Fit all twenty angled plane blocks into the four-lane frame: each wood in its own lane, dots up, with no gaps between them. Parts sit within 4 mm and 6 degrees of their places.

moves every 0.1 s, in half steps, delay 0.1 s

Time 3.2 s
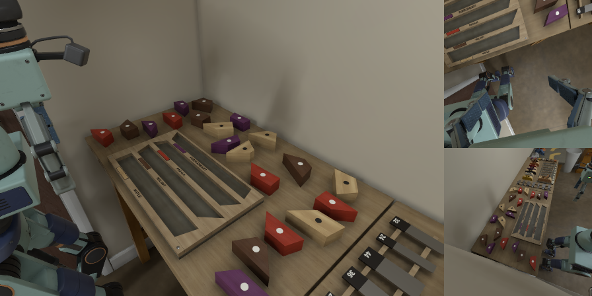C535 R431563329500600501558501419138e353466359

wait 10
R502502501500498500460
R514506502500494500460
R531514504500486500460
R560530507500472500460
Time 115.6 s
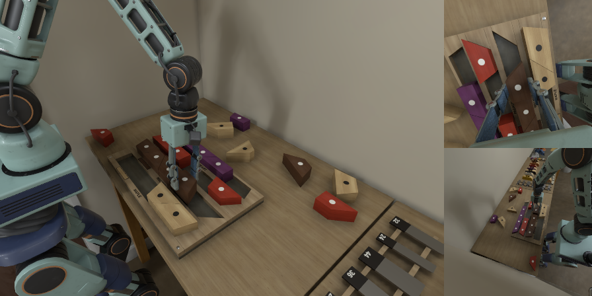C535 R471615378491599495423489438049e422479401

R498504504
R497508507
R499510506
R502510505501500498500
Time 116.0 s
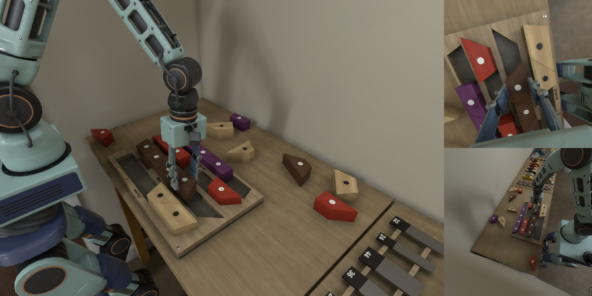C535 R470615379491599495423489438049e422479401

R499512502506500492500
R496512498511500487500
R497510496510498489500
R498510499505498494500
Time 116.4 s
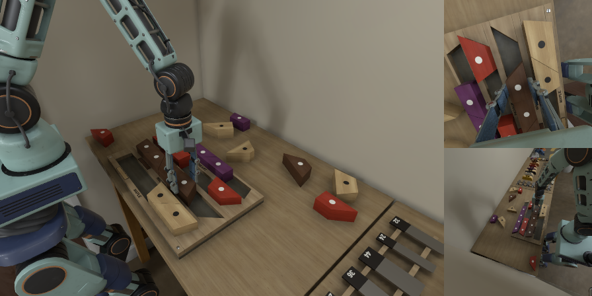C535 R470618379497600500422498437049e422478398

R498508499504500497500
R500502500
R500502500500500500500
hold
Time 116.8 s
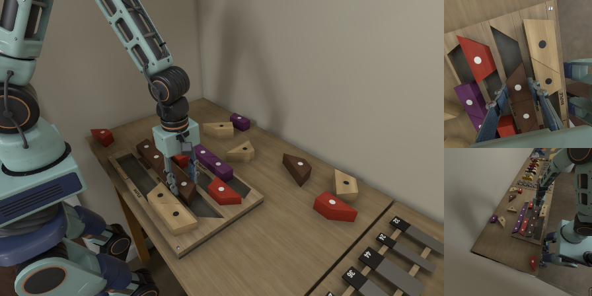C535 R469619378499600501422500437049e422478395

R500500500
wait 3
R500500500500500500510
R500500500500500500505
hold
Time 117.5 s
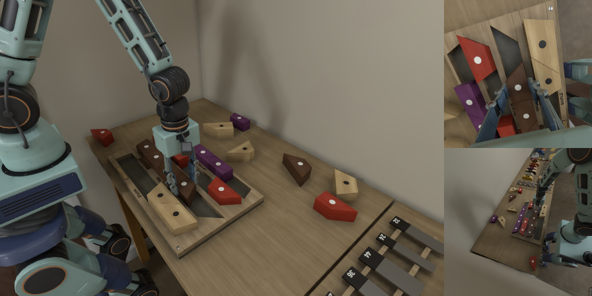C535 R469619378499600501422500437051e422478395

R500490500
R500478500
R502466505
R505464513
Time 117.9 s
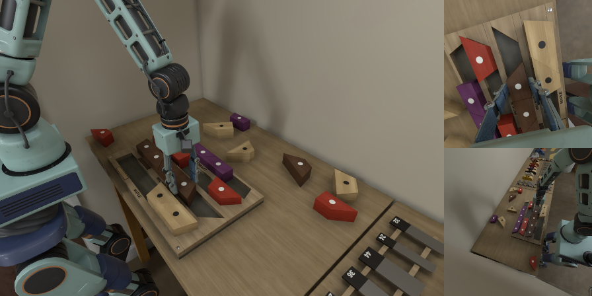C535 R469617378499600502422500437054e420477395

R516474536
R525490563
R534498587
R541500604500498500500
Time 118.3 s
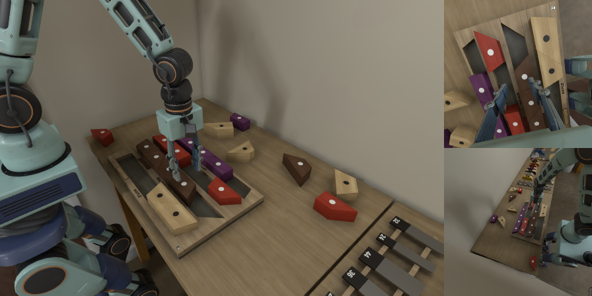C535 R472611386499600502422500437054e416476397

R543502609
R545502610
R544500608
R545498610503498499500
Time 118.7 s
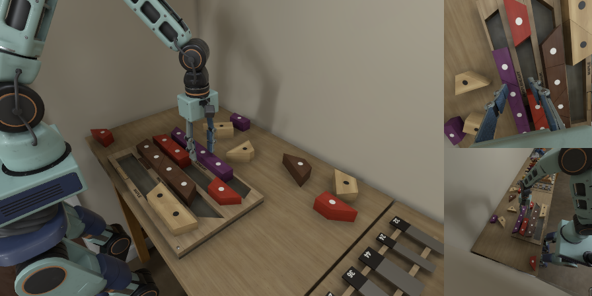C535 R482612409499600501423499436054e419481409

R544500612
R544502608501498498500
R545500610
R545500610
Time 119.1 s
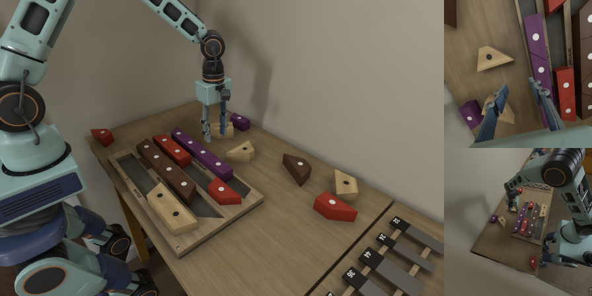C535 R490612430498600501424500436054e423489420

R545500610503498499500
R545500610
R545500610
R543502605501498498500
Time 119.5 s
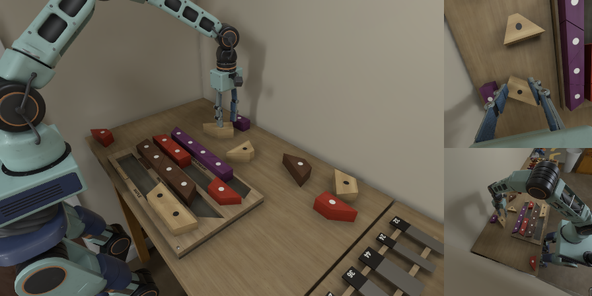C535 R500612454498600501424499435054e428502430

R538508592
R531516570
R519518543
R511518519
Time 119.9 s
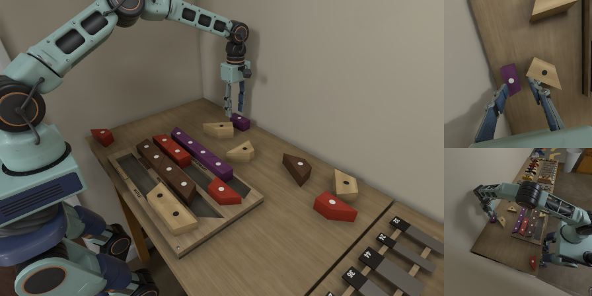C535 R509613477498600500425499434054e436518437

R504510506
hold
R500500500
hold
